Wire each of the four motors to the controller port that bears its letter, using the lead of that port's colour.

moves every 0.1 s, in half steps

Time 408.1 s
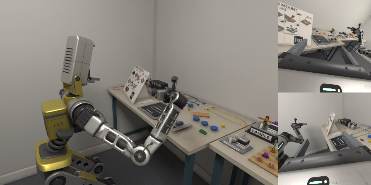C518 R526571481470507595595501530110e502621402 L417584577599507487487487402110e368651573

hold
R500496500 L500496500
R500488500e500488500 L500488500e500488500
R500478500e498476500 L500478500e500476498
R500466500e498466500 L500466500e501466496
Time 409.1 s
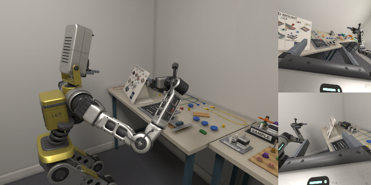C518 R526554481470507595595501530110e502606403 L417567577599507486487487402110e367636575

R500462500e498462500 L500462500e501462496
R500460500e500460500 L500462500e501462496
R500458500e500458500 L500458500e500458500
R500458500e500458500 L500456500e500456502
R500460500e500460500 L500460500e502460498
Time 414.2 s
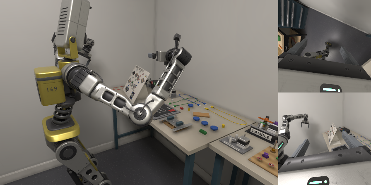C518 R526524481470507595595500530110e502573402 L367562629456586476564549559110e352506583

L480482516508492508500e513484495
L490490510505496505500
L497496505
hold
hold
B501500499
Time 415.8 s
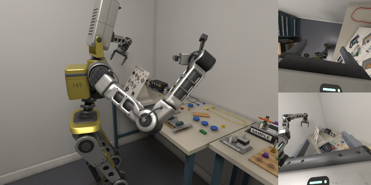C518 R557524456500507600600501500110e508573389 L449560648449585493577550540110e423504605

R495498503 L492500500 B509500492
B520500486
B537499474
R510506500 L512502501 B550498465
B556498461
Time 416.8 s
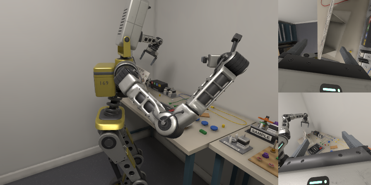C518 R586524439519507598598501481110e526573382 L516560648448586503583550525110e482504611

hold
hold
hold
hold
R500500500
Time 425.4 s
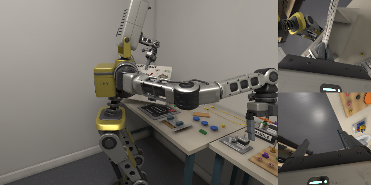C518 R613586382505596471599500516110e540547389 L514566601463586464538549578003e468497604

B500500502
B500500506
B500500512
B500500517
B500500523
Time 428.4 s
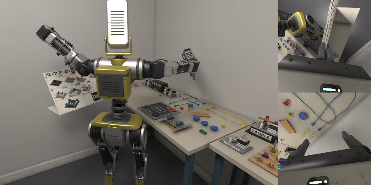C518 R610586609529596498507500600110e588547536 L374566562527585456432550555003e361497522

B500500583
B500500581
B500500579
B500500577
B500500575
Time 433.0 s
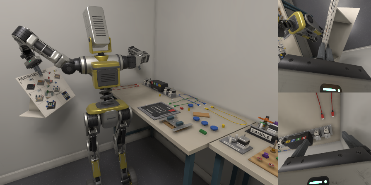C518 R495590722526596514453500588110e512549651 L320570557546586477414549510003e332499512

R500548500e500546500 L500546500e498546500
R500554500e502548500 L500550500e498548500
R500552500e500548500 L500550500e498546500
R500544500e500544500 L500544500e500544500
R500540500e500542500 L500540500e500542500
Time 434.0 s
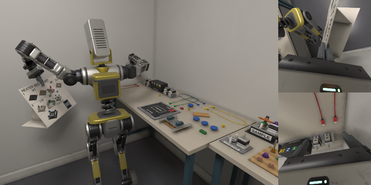C518 R495607722526596514453500588110e512569651 L320588556546586477414549510003e332518512

hold
hold
R502502500500500500460
R502500500500500500460
R500500500500500500460
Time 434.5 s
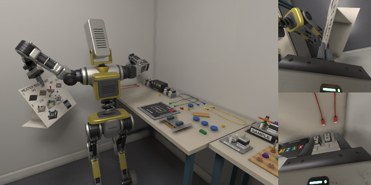C518 R495608722526596514453500588060e512569651 L320588556546586477414549510003e332518512

R500500500500500500464
hold
hold
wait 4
R502520500
R504540499500502500500
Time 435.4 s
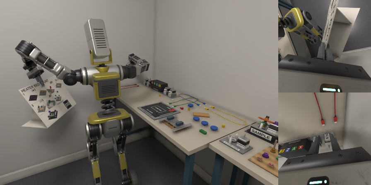C518 R495609722526596514453500588034e512569651 L320588556546586477414549510003e332518512

R506562499
R506572499500504500500
R506566499
R506552501
R504536501 L500498500
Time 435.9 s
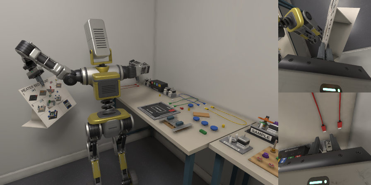C518 R497625722526596513455500589034e514576650 L320588556546586477414549510003e332518512

R502524500500502500500
R500512500
hold
R500500500
hold
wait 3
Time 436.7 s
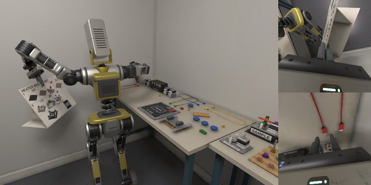C518 R497629722527596513456500590034e513577650 L320588556546586477414549510003e332518512

R500516500500500500494
R500530500
R498538498
R498536498
R500530500
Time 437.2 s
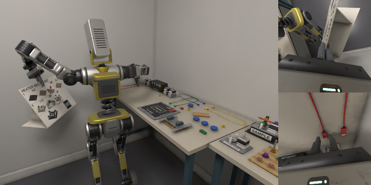C518 R497636722527596513456500590028e513579649 L320588556546586477414549510003e332518512

R500524500
R500516500
R500508500
R500504500
hold
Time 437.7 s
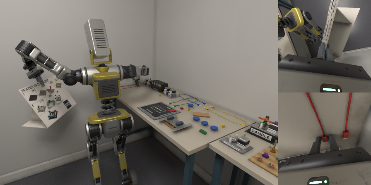C518 R497639722527596513456500590028e512581649 L320588556546586477414549510003e332518512

R500500500500500500472
hold
hold
hold
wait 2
R501484496
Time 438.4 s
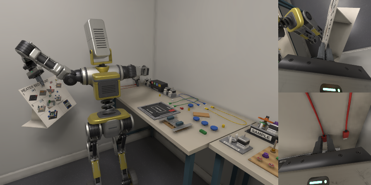C518 R497639722527596513456500590015e512581649 L320588556546586477414549510003e332518512

R500464492
R504448480
R514442466
R526438446
R533436432500498502500
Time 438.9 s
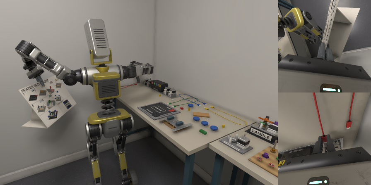C518 R500625712526595513455500590015e522576645 L320588557546586477414549510003e332518512

R539442423
R545450418
R547456416
R547462414498500500500
R550464413
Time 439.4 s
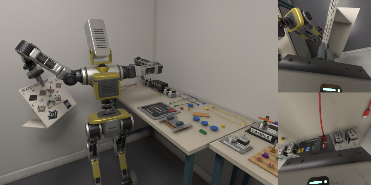C518 R512612690526596514455499589015e541571629 L320588556546586477414549510003e332518512

R552466411
R552468411
R552468413
R552470413498498500500
R554470414
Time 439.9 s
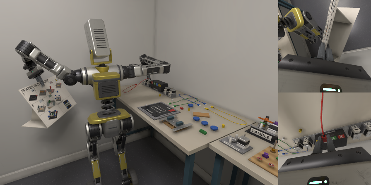C518 R526603666526595514454500589015e554565605 L320588556546586477414549510003e332518512

R556472414e525492397
R556474414e516484389
R556476414e503460382
R556474414e493452374
R556474414500498500500e480464375
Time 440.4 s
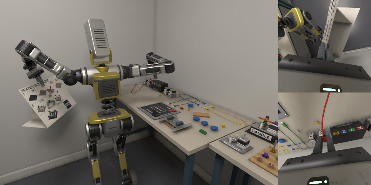C518 R541596643526595514454500589015e556557574 L320588556546586477414549510003e332518512

R558478414
R558480414e470512395
R557480416e469530407
R556484420e471546426
R553490426498500500500e483590455 Le500500500
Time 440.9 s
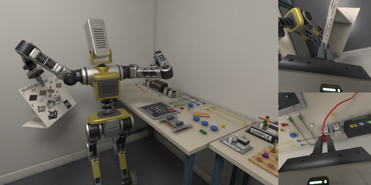C518 R556591621526595514453500588015e548561547 L320588556546586477414549510003e332518512

R530510455498498500500e495592487
R500538498e502554509
R475554538e513516525
R460556563e524494542
R455558574500498500500e527468553
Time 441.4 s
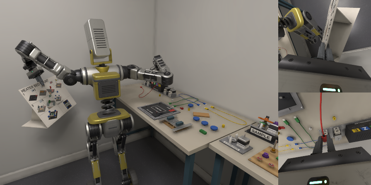C518 R553602626526596513452501588015e550573550 L320588556546586477414549510003e332518512

R461562575
R474562564
R487558548
R500546529
R505532515
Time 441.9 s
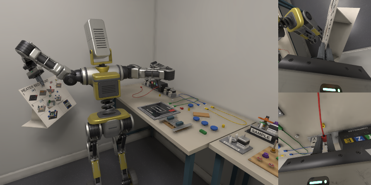C518 R548617639526596514451501587015e555569562 L320588557546586477414549510003e332518512

R505518507
R503506503
hold
hold
R500500500
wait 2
R503508503e500508500
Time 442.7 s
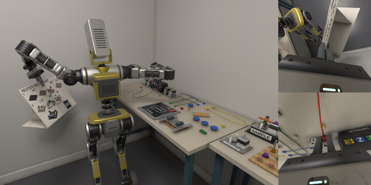C518 R549619640526596514451501587015e555569563 L320588556546586477414549510003e332518512

R507520508
R511534515
R515542518
R513536515
R510524510
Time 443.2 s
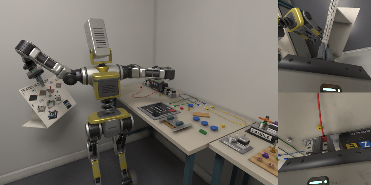C518 R552628643526596514451501587015e556570566 L320588556546586477414549510003e332518512

R507514506
R503508505e502506502
R502504502e500510500
Re500506500
hold
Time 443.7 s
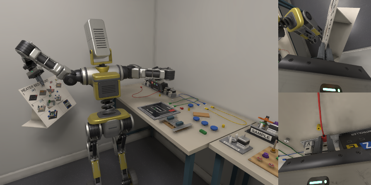C518 R553629644526596514451501587015e556571567 L320588557546586477414549510003e332518512

hold
hold
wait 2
R507500497
R515498495
R519498498
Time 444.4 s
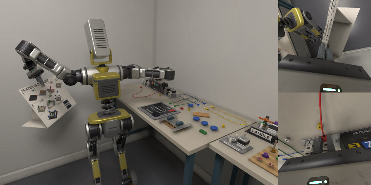C518 R555629644526596514451500587015e556570566 L320588556546586477414549510003e332518512

R516500503
R513500507
R511500506
R509500506
R507500504
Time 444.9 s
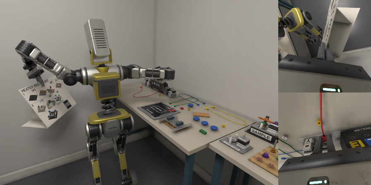C518 R558629645526596514451501587015e556570567 L320588556546586477414549510003e332518512

R509500504502500498500
R511498505
hold
hold
hold
R509498506
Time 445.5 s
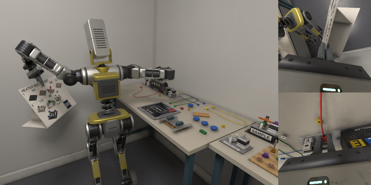C518 R558629645526596514451500587015e556570567 L320588556546586477414549510003e332518512

R513498507
hold
R511498506
hold
hold
R513498507
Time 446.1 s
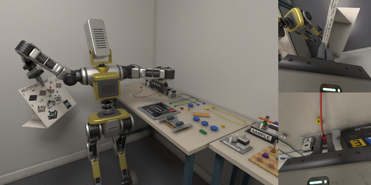C518 R559629646525596514451500587015e556570567 L320588556546586477414549510003e332518512

hold
R511498506
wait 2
R505498503
R503500503
R500500500500500498500
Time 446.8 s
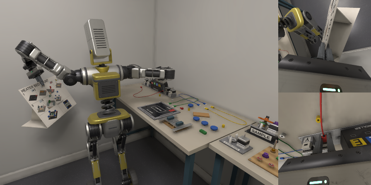C518 R560629646526596514451500587015e556570567 L320588556546586477414549510003e332518512

R496500499500500500500
hold
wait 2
R496500499500498502515
hold
R498500500500500500500
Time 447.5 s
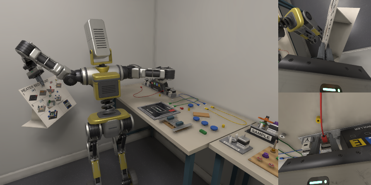C518 R559629646526596514451500587030e556570567 L320588556546586477414549510003e332518512

R500500498
R498492498e499508494
R493478494
R485460493
R478446489
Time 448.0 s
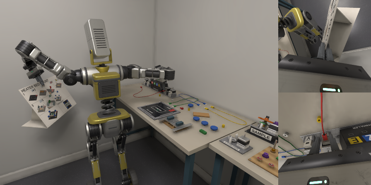C518 R557624645526595514451500587030e556570566 L320588556546586477414549510003e332518512

R469440499500494500504
R456444521502480502500e505500524
R447458544502470502500e507502542
R450474559502466500500e508504557
R453486565504464499500
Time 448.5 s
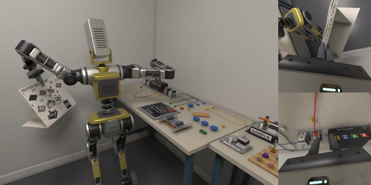C518 R546612652522595520435499576034e557569573 L320588557546586477414549510003e332518512

R454494568504464499500
R452494569502464498500
R452496571502464498500
R450498571502464498500e493500568
R450500569502464498500e493502568
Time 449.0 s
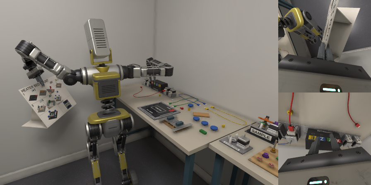C518 R533610671515595529414499550034e557568591 L320588556546586477414549510003e332518512

R450500569502464498500e487502567
R452502571505464497500
R452506569505464497500
R452508567504464499500
R453512565504464499500
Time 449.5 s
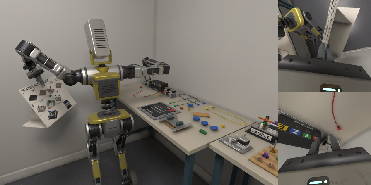C518 R520611690506593535402500519034e553568608 L320588556546586477414549510003e332518512

R453518563506464499500
R454528562506464499500
R456538560508464500500
R462546551508468502500
R474552535506478501500
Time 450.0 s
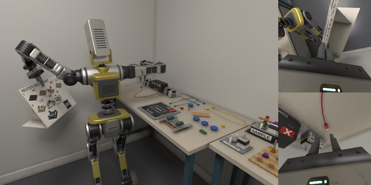C518 R508620706494591540401500486034e547569621 L320588557546586477414549510003e332518512

R485548521504488501500
R494536511502494500500
R497522503
hold
R502502498
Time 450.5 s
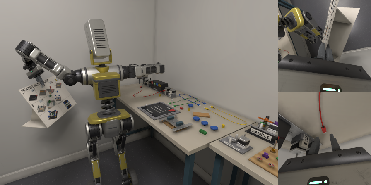C518 R506628709491591541402500480034e545570623 L320588556546586477414549510003e332518512

hold
hold
hold
R498514502500502500494
R497530503
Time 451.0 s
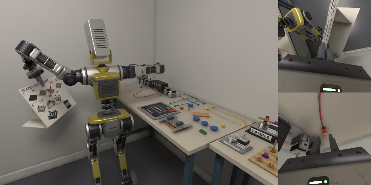C518 R506630709492591541402500481028e545570623 L320588556546586477414549510003e332518512

R497538503500502500500
R500536502500502500500
R500532500
R500524500
R500516500
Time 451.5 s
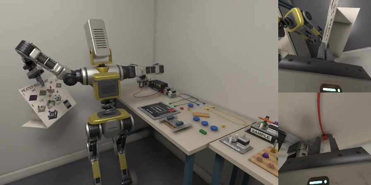C518 R506638710492591541402500482028e544572625 L320588556546586477414549510003e332518512

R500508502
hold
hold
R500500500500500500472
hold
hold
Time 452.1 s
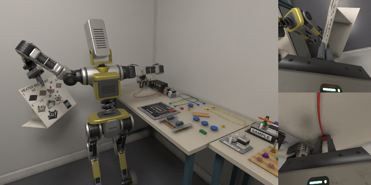C518 R506639710492591542402500482015e544572625 L320588556546586477414549510003e332518512

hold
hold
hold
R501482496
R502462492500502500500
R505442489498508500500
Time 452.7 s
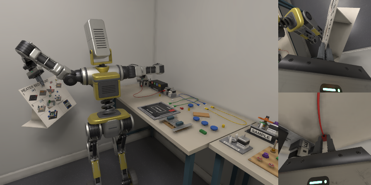C518 R506634709493591542401500483015e544571624 L320588556546586477414549510003e332518512

R505436485496516501500
R507444479494526501500
R509460475494534501500
R511476478494536501500
R511486480494538501500
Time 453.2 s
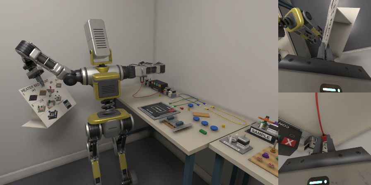C518 R508622703503593537401499510015e546569622 L320588556546586477414549510003e332518512

R511490480496538501500
R511492480496538501500
R514492481496538499500
R514490483498538498500
R514490481500538498500
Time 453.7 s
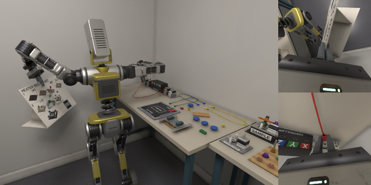C518 R511620698515594532411500545015e546569622 L320588557546586477414549510003e332518512

R514490481500538498500
R516492481500538498500
R514492483501536496500e499494504
R512494482503536497500e499494504
R513496480503538497500e499498504
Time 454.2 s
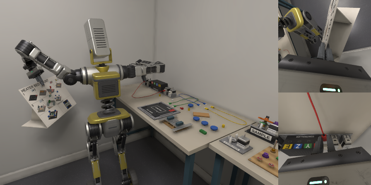C518 R515618693528593526431500573015e546568622 L320588556546586477414549510003e332518512

R520510484503538495500e502502502
R528522492505536495500e502502502
R533538501505526495500
R533548507503514497500
R525544508500506498500
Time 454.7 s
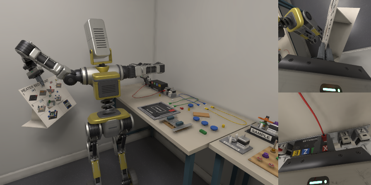C518 R523626692537591521451500587015e545569623 L320588556546586477414549510003e332518512

R517530508
R507514504
hold
hold
hold
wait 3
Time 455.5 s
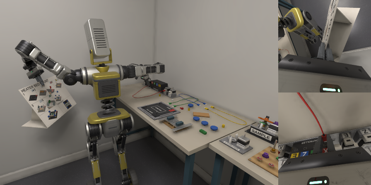C518 R524629693537590521451500587015e545570623 L320588556546586477414549510003e332518512

R502498502499500506500
R503498503495500511500
R503498503493500513500
R502498502493500513500
R502498500496500509500
